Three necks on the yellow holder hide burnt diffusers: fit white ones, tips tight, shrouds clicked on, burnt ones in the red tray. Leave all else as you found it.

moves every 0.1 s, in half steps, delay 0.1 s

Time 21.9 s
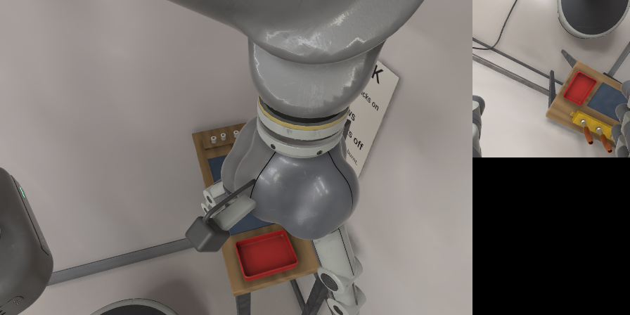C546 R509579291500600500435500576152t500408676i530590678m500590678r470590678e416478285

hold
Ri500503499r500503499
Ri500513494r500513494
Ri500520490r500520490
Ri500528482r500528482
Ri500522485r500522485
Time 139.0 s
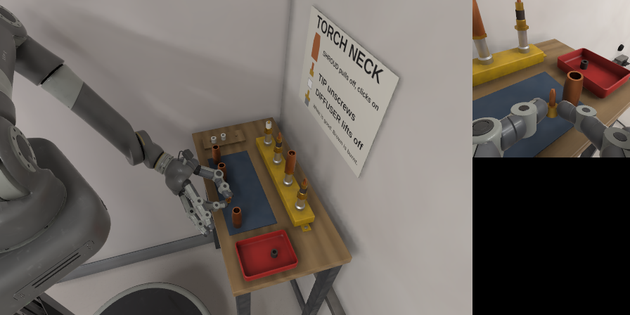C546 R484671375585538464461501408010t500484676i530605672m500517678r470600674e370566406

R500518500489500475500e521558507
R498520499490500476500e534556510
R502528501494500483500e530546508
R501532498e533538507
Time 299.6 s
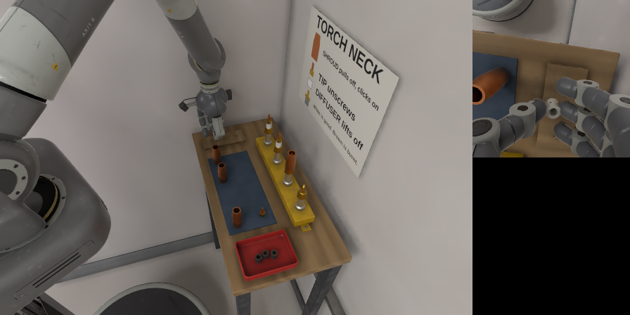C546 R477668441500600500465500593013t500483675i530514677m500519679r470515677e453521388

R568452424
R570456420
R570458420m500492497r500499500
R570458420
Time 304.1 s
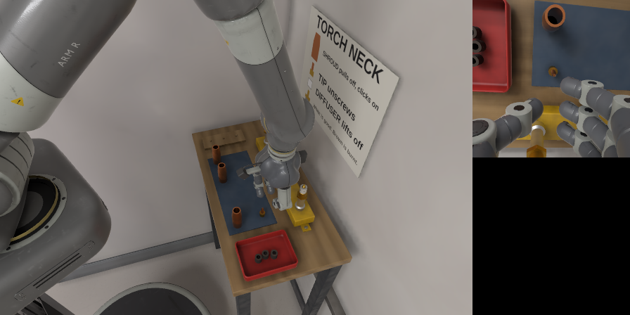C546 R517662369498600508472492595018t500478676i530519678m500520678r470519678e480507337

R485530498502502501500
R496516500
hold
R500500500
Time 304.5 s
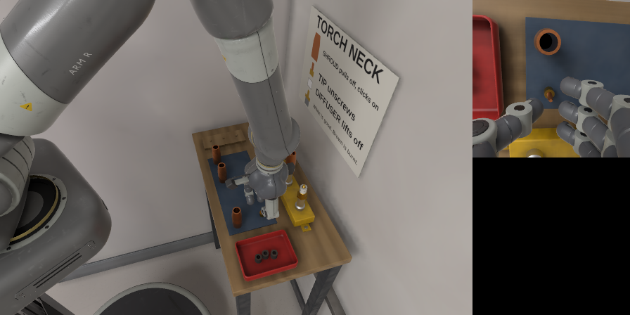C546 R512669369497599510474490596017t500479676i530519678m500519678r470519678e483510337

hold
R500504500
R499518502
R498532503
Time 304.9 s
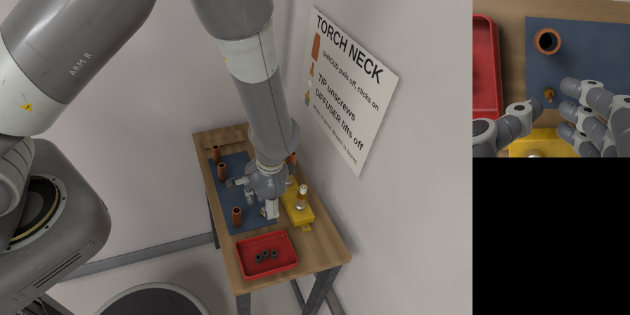C546 R512669369497599510474490596017t500479676i530519678m500519678r470519678e483510337

R499536502
R500530500t500505500i500496500m500496500r500497500
R500516500501498498500i500495500m500495500r500496500
Rt500505500i500495500m500495500r500496500
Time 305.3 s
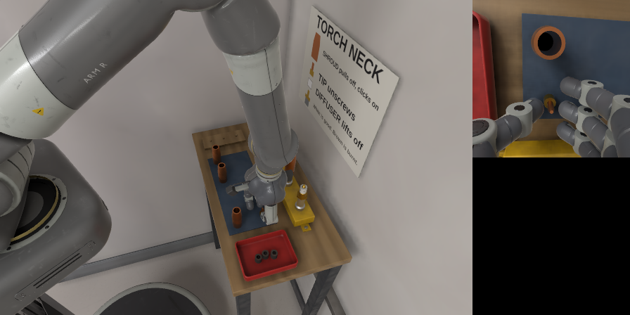C546 R512677369496599510474490596016t500479676i530518678m500519678r470518678e486516339

Rt500505500i500495500m500495500r500496500
Rt500505500i500495500m500495500r500496500
Rt500505500i500495500m500495500r500496500
Rt500500499i500494500m500500499r500496501
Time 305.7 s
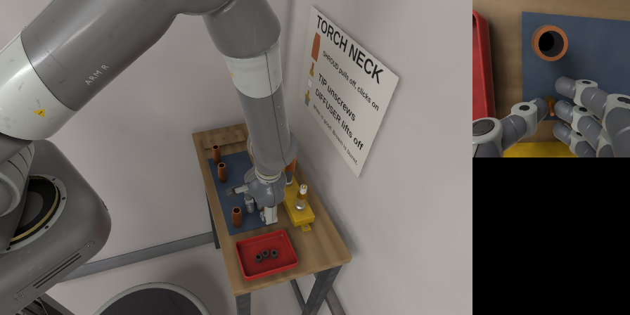C546 R512677369497599510473489596006t500484676i530512678m500513679r470513678e487516339

Rm500500499r500496500
R500502500500502500500r500495500
Rt500506498i500499499m500495499r500499499
Rt500509498i500499499m500494499r500499499
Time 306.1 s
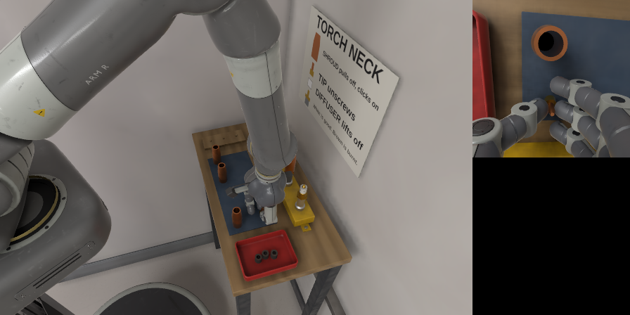C546 R512677369497599510473489596006t500484676i530507678m500514678r470509678e487516339

Rt500511497i500497498m500493498r500499498
Rm500492498
R499496502t500508497i500498499m500491497
R499478502
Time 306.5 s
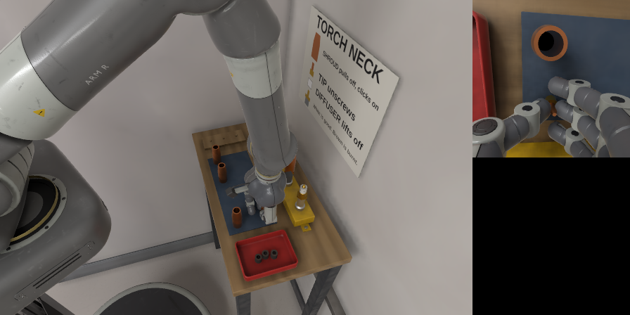C546 R512677369497599510474489596003t500488676i530505677m500514679r470507677e487516339

R500456500500498500500m500489496
R510428499500488500500
R522408501499476502500
R542406503499456502500e472458464
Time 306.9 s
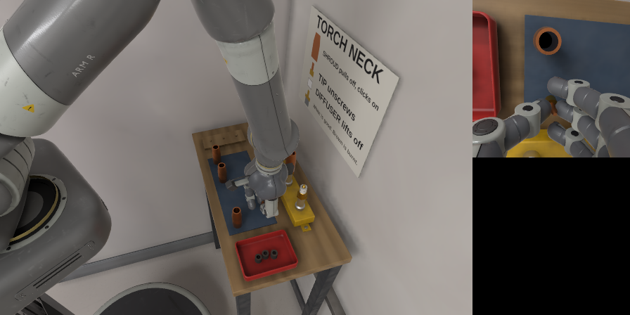C546 R512668369497599510470489595003t500488675i530504677m500515679r470507676e482509336

R560414504499436502500e489478462
R572430506501426503500e506500465
R575446506501424503500
R569456504500426500500
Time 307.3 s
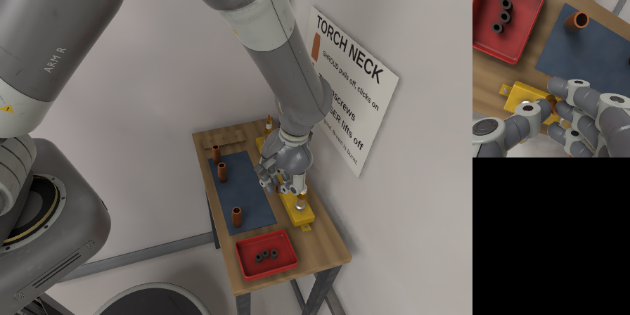C546 R522650370493599508438490578003t500488675i530504676m500515679r470507676e479504328

R562462505500434500500
R542486503500454500500
R524510502500474500500
R508514502
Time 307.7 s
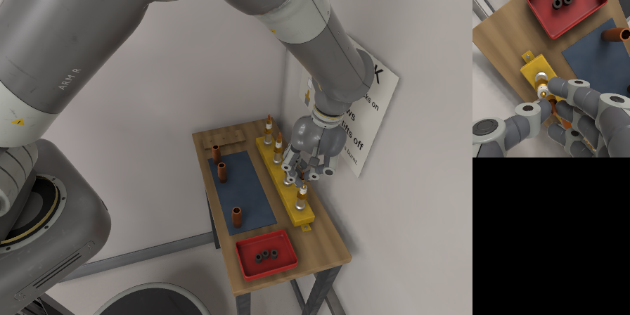C546 R537641371489599503406489533003t500488675i530504676m500515679r470507676e483508325

R502504501
hold
hold
R503506499
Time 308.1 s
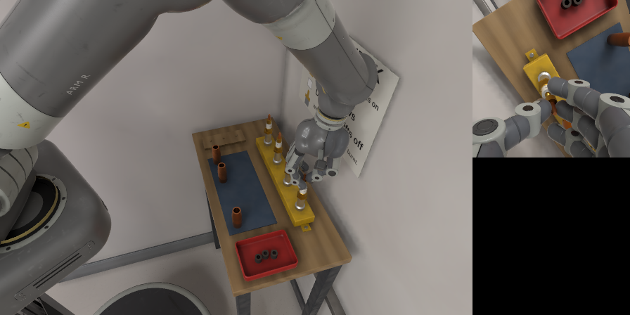C546 R538643371489599503405489529003t500488675i530504676m500515679r470507676e485510325

R504510500t500506498m500488495
R502510501
R500506500
R500506500
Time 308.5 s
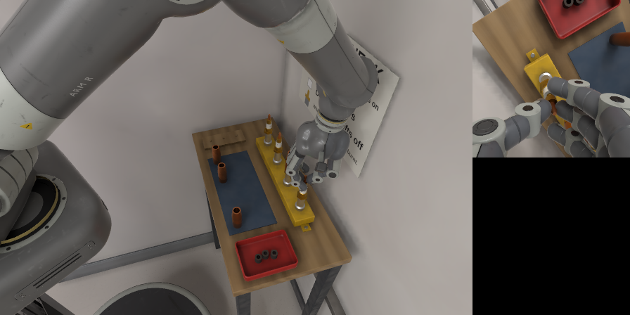C546 R539645371489599503405489529003t500488676i530504676m500514679r470507676e486511325

R500508500
R500508500
R500506500
hold
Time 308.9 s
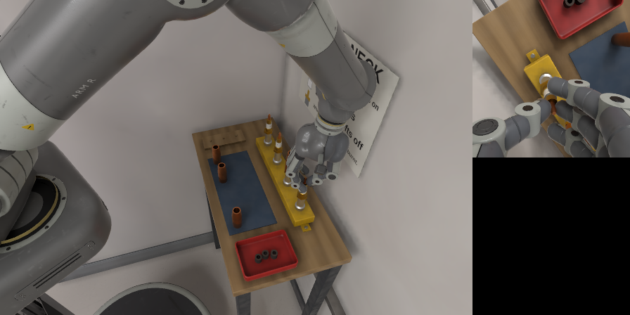C546 R539646371489599503405489530003t500488676i530504676m500514679r470507676e486512326

R499504502
hold
hold
R497504501499542497500
R497504501498586496500
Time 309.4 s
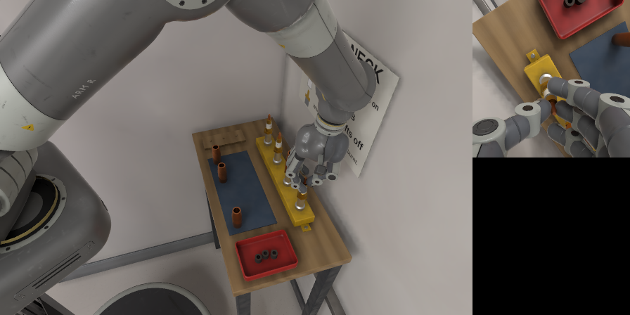C546 R539647371489599503405489530003t500488676i530504676m500514679r470507676e486512326

R497502501496600495500
R496504502494602494500
R498504503493604496500
R498504503494606499500
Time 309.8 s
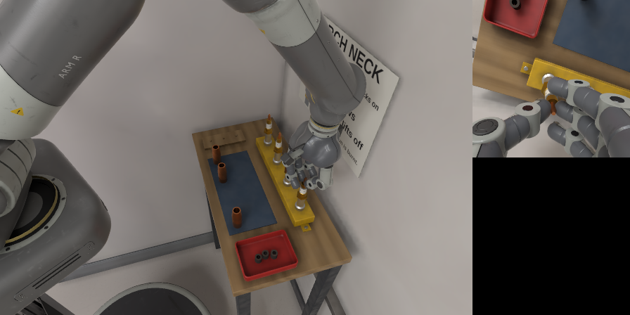C546 R538647370497600505455494589003t500488676i530504676m500514679r470507676e482507331

R498504503494606499500
R500504504492610498500
R500504504493612501500
R500504504496614502500
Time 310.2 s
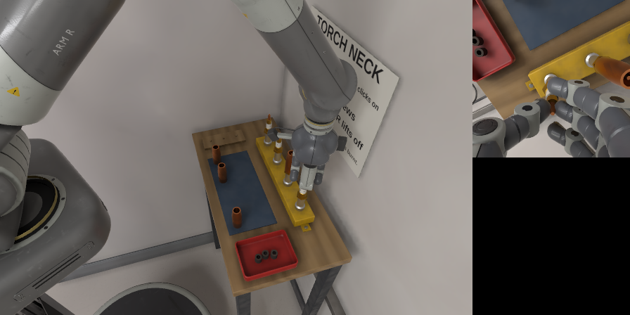C546 R538647371500600501525499597003t500487676i530504676m500513679r470507676e476505343

R501504503497616501500
R501504503498618499500
R502504501498618499500
R502504501498618499500
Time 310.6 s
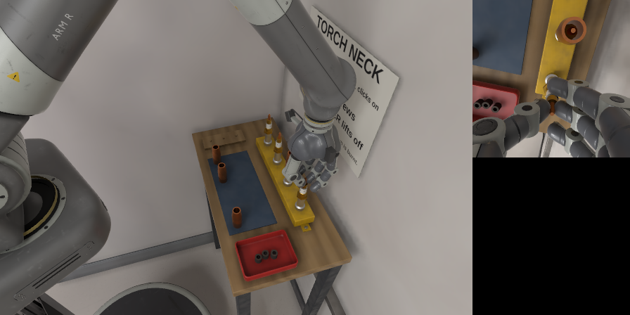C546 R538647371499600500595501532003t500487676i530504676m500513678r470507676e472506353

R502504501499618497500
R502504501501618498500e479516553
R503504499500618500500
R503504499498618499500
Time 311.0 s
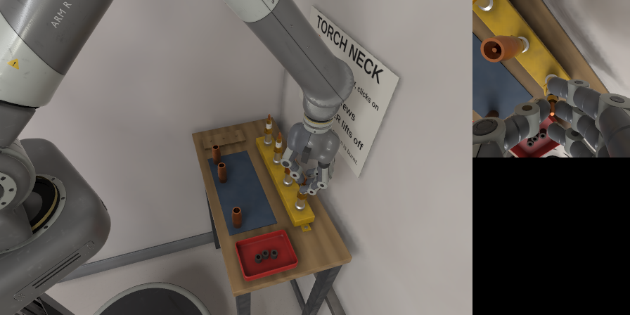C546 R538647371500600500584500446003t500487676i530504676m500513678r470507676e468508363

R503504499498618499500
R503504499500618500500
R501504498500618500500
R501504498498616499500
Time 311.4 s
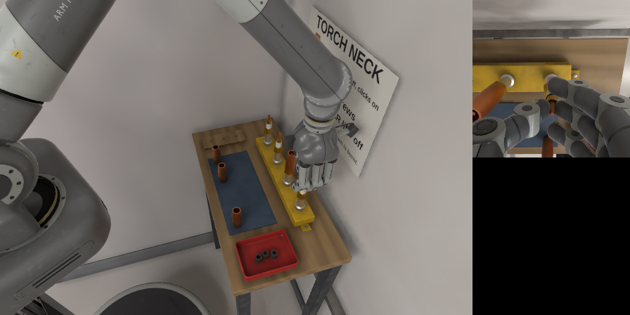C546 R538647371499600500510500400003t500487676i530504676m500513679r470507676e463513374

R501504498498616499500
R501504498498618499500
R499504497500618500500
R499504497500618500500
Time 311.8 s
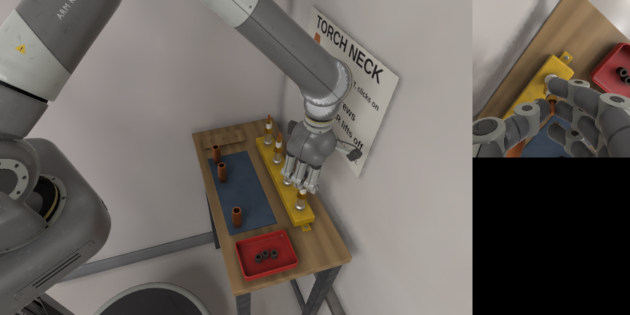C546 R538647371500600500429500430003t500487676i530504676m500513678r470507676e458521384

R498504499498608499500
R498504499498564499500
hold
hold
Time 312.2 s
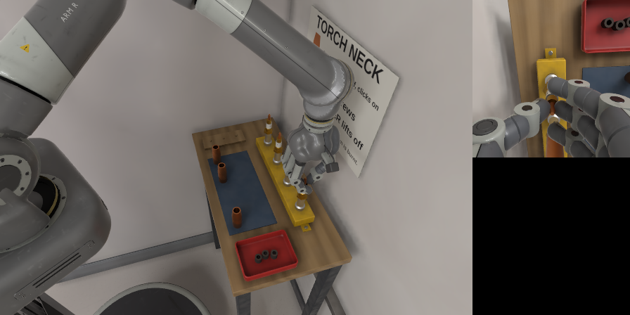C546 R538647371500600499401500484003t500487676i530504676m500513678r470507676e455529392

R500500500
hold
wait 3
R500502500t500504499m500494498
R498504499500490500500t500501500m500499500
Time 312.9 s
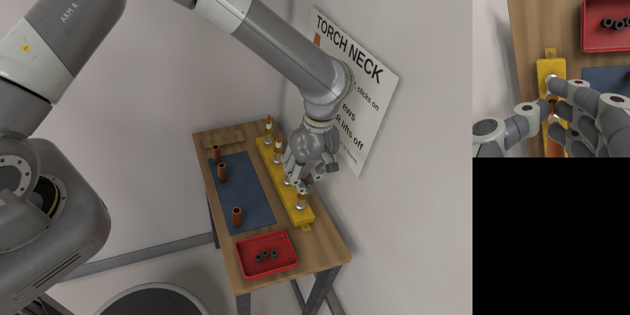C546 R538647371500600499401500484003t500487676i530504676m500513679r470507676e455529392

R497504501502448501500t500499500i500502500m500501500r500502500
R498506499501406503500t500497500i500503500m500503500r500503500
R498506499499386502500t500496499i500505500m500504500r500505500
R500504500500382500500t500493500i500511501m500508500r500508501
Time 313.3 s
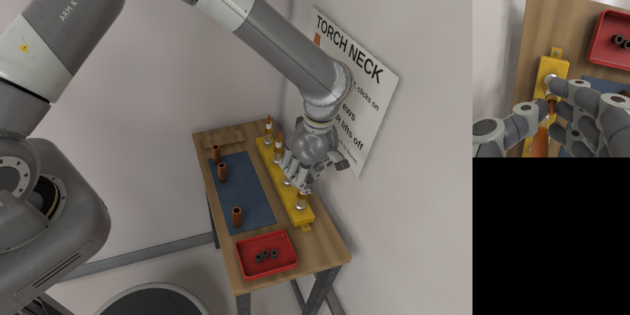C546 R538647371499600500414499449006t500485677i530505676m500515679r470508676e457525388

R500502500502384501500t500489499i500514501m500510499r500511501
R500502500502386501500t500489499i500513501m500507499r500510501
R500502500502384501500t500494500m500502500r500507501
R500500500500384500500t500499500i500504501m500499500r500504501
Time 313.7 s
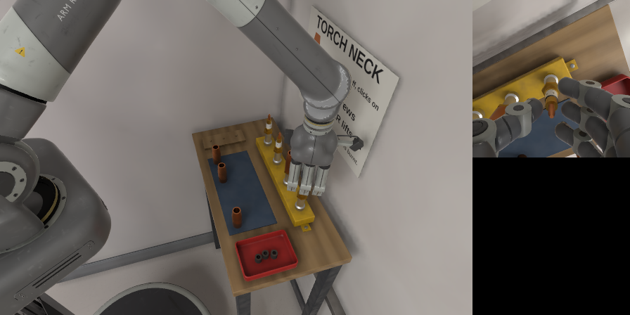C546 R538648371499600499487499401024t500476676i530518677m500524678r470518677e462517378

R500500500500384500500
R500502500502384501500
R501502498502386501500
R501502498502386501500r500501500
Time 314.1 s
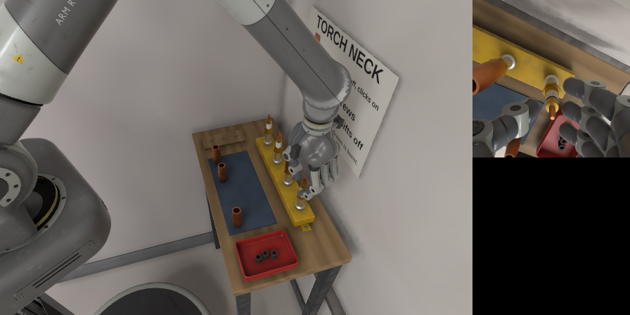C546 R538649371500600499570500429025t500475676i530522678m500523678r470522678e467511368

R500502500502384501500
R500502500500384500500
R500502500500386500500
R500502500501384503500
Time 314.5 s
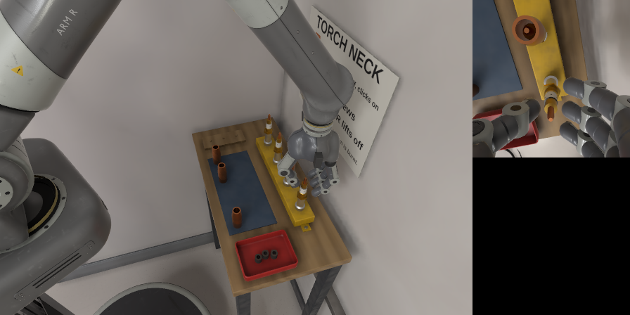C546 R538649371500600500600500499025t500475676i530522678m500523678r470522678e472508357

R500502500501384503500
R500502500500386500500
R498502499500386500500
R498502499502384501500
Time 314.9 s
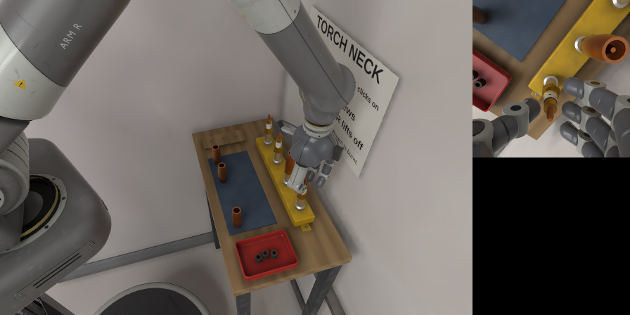C546 R538650371500600499563501577025t500475676i530522678m500523678r470523678e476507348

R500504500502384501500
R501504498500386500500t500504500i500495500m500496500r500496500
R500502500500386500500t500510500m500495500r500490500
R499500502499384502500t500505500i500495500m500495500r500496500
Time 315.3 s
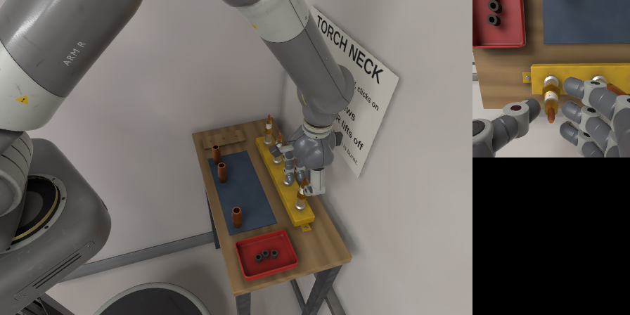C546 R538650371500600500469500595024t500475676i530522678m500522678r470522678e480508339

R500500500501386503500t500505500i500494500m500495500r500495500
R502500501502394501500t500499500m500495500r500497500
R500500500500432500500t500501500i500499500m500499500r500500501
R498500499500480500500t500504499i500500499m500498499r500499500
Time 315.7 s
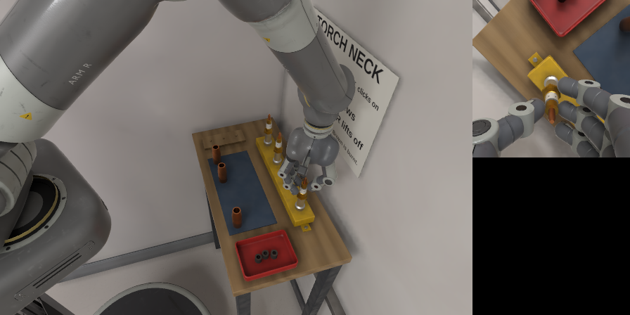C546 R538650371499600500407500538014t500481676i530515678m500518679r470516678e484510330

R500500500500538500500t500508497i500498499m500497498r500498499
R500500500500586500500t500510496i500497498m500495498r500496498
R499500502500610500500e483490543
R497500501498616499500t500509497i500497499m500493498r500497499
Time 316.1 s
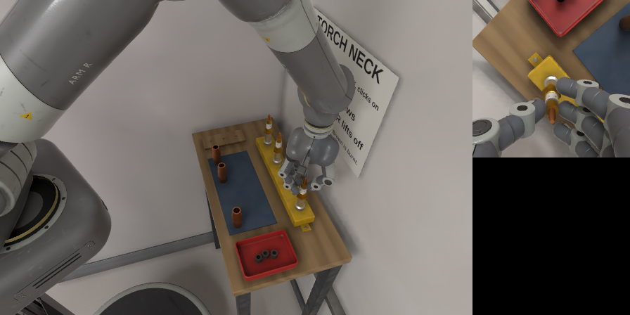C546 R538651371499600500418500557012t500483675i530513677m500518678r470514677e483509332

R499498502498616499500
R499498502500616500500
R498500503501616498500
R498500503498616499500
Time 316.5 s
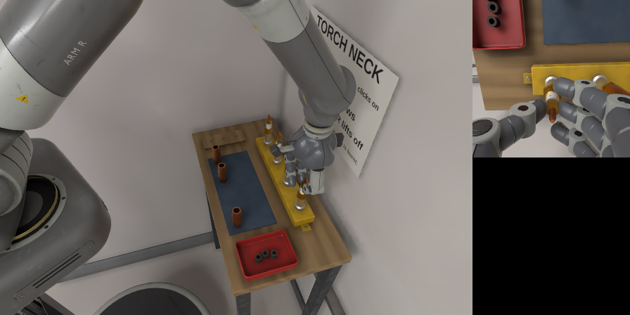C546 R538651371499600500493500600012t500483675i530511676m500518678r470511676e480508341

R500498504498616499500m500492498
R500500504498616499500
R501500503501616498500
R501500503501616498500
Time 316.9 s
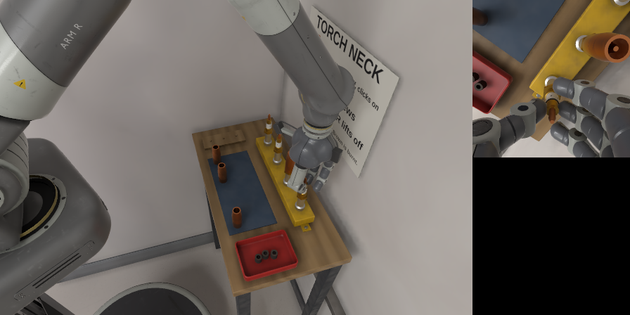C546 R538651371499600499573501568011t500483676i530510676m500518679r470511676e475508351

R501500503498616499500
R503500502498616499500
R503500502500616500500m500492497
R502500501500616500500
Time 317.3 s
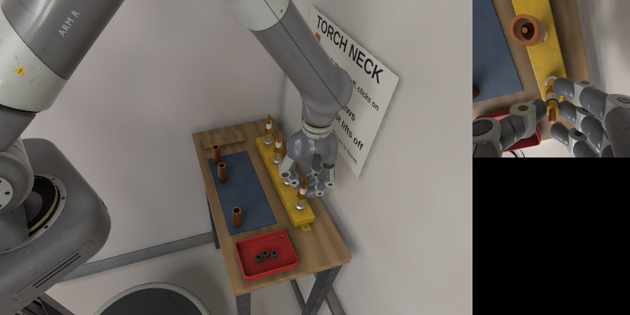C546 R537651371499600499600501496011t500483676i530510676m500518679r470511676e471509360

R502500501498616499500
R502500501498616499500
R503500499498616499500
R503500499498616499500
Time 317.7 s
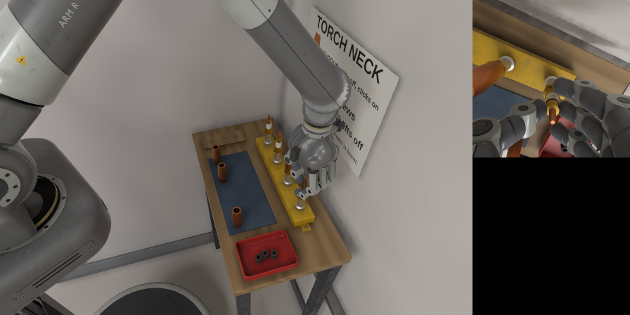C546 R537651371499600500550500413011t500483676i530510676m500518679r470511676e467513371

R501500498499616497500
R501500498499616497500
R501500498500616500500
R499500497500616500500
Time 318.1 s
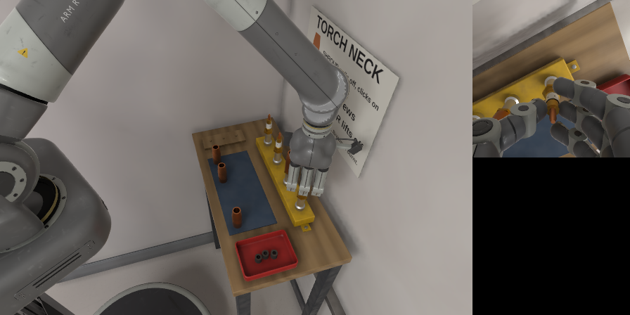C546 R538651371500600500463500407011t500483676i530510676m500518679r470511676e462520381

R499500497498614499500
R498500499498610499500
R498500499500576500500
R498500499500530500500i500499500m500491497r500499500
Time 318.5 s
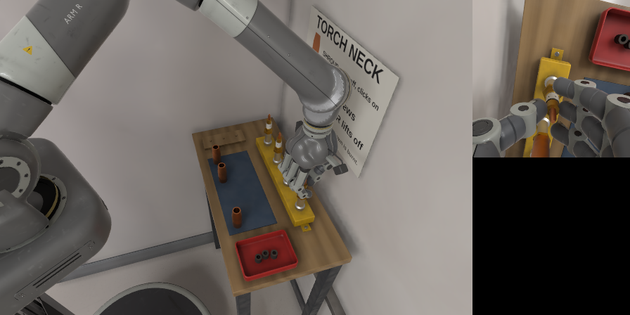C546 R538651371500600499405500469011t500483676i530510676m500518679r470511676e457529391

hold
hold
Rt500505498m500494498
R498500496500490500500t500501500m500499500
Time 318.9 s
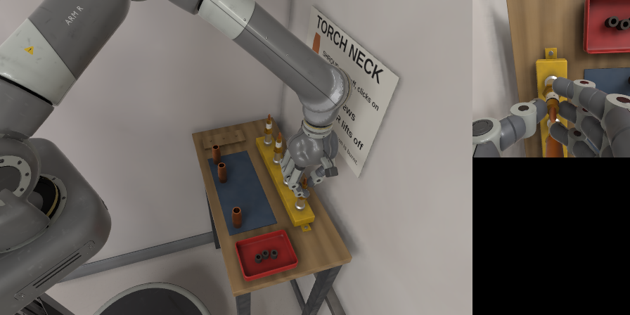C546 R538651371500600499402500482011t500484676i530510676m500517678r470510676e456530392

R498500496500450500500t500499500i500502500m500501500r500502500
R498500499499408502500t500498500i500503500m500503500r500503500
R498500499501388503500t500497499i500505500m500504499r500505500
R500500500502384501500t500495500i500508501m500506500r500508501
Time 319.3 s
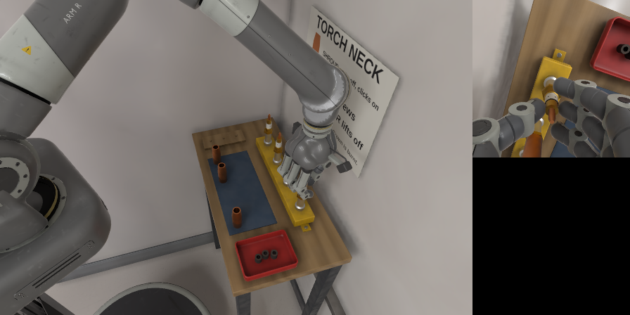C546 R538651371500600499415499448014t500481676i530511676m500519679r470511676e458526388

R500498500502384501500t500494500i500509501m500503500r500509501
R500498500500384500500
R500498500500384500500i500505501r500505501
R500500500502384501500t500499500
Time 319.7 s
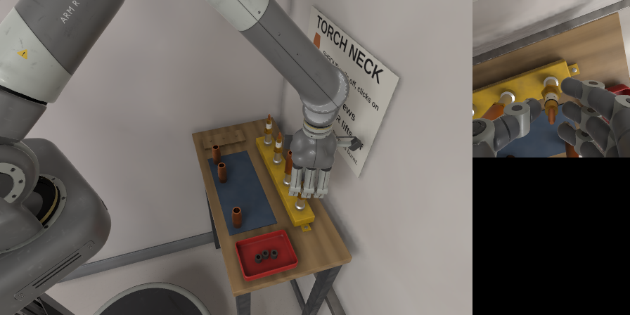C546 R538651371500600499499499400024t500476676i530520677m500523678r470520677e463518378

R500500500502386501500
R500498500502386501500
R500498500500384500500i500501500
R500498500500384500500
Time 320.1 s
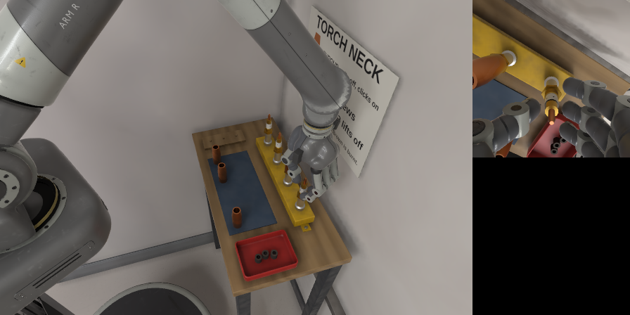C546 R538651371500600500577500437025t500475676i530522678m500523678r470522678e468512367

R500500500501384503500
R500500500501386503500
R500500500502386501500
R498500499502384501500
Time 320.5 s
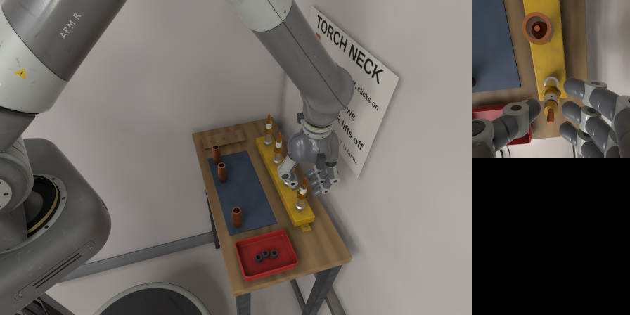C546 R538651371499600499598501521025t500475676i530522678m500523678r470522678e473509357

R499500497500384500500
R500500500500386500500
R500500500502386501500e515500465
R500500500502384501500
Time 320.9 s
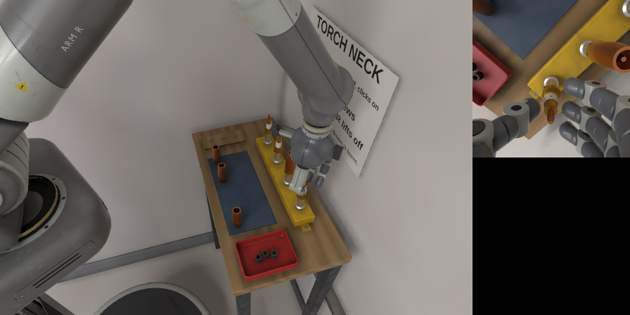C546 R538651371500600500545501589025t500475676i530523678m500523678r470522678e477508348

R500500500500384500500
R500500500500386500500t500504500i500497500m500496500r500497500
R500500500499386502500t500505500i500490500m500494500r500495500
R500500500499384502500t500505500i500496500
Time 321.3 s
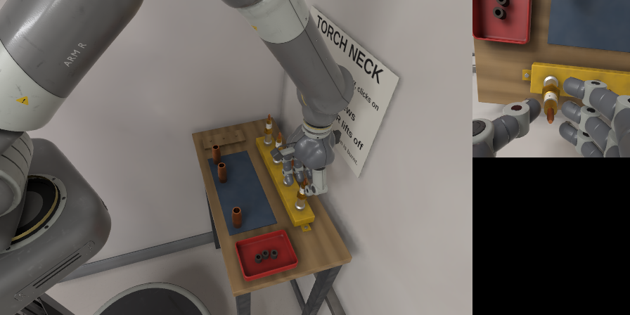C546 R538651371500600500458500591022t500476676i530521678m500521678r470521678e480508339

R500500500502386501500t500505500i500495500m500494500r500495500
R500500500502392501500t500505500i500496500m500495500r500495500
R500500500500428500500t500501500i500499500m500499500r500499500
R500500500t500504498i500499499m500497498r500499499
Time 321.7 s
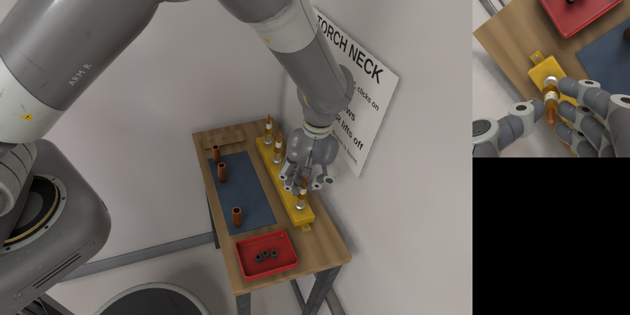C546 R538651371500600499405500530013t500481676i530515678m500517679r470515678e484510331

R500500500500532500500t500507496i500498498m500495497r500499498
R500500500500584500500t500509496m500494497r500497498
R500500500500608500500i500497499m500493498r500497499
R497498501500614500500
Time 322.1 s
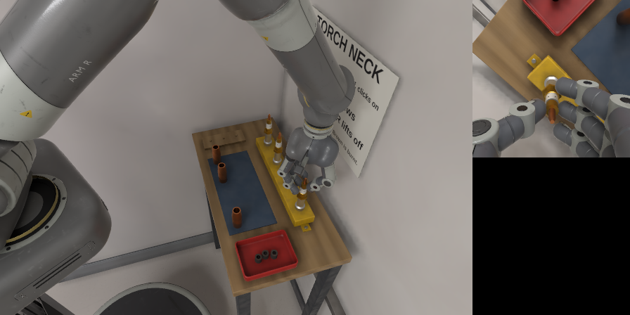C546 R538651371499600499415500553012t500482675i530513676m500517678r470514676e483509332

R497498501498616499500
R499498502498618499500
R499498502498616499500
R499498502500616500500
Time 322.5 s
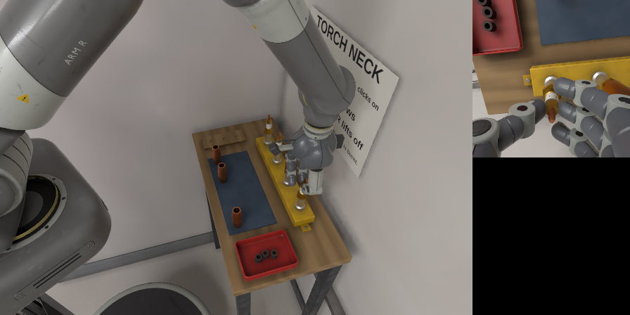C546 R538651371499600499500501600012t500483675i530511676m500517678r470512676e480508341

R499498502501616498500
R499498502498616499500
R499498502498616499500
R501500503498616499500m500492497
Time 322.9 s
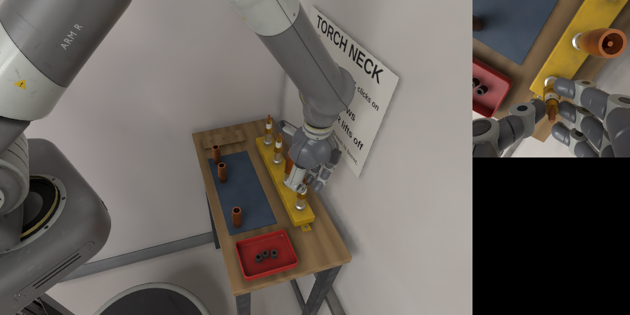C546 R538651371499600500571501571012t500482675i530511676m500517679r470512676e476508350

R501500503500614500500
R501498503500614500500
R502498501498616499500
R502500501498616499500e476516555
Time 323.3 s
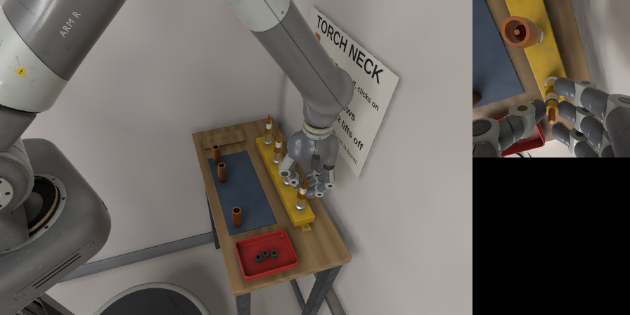C546 R538651371499600500598501479011t500482675i530511676m500517678r470512676e472509359

R502500501498616499500
R502498501498616499500
R502500501499616497500
R500500500499616497500
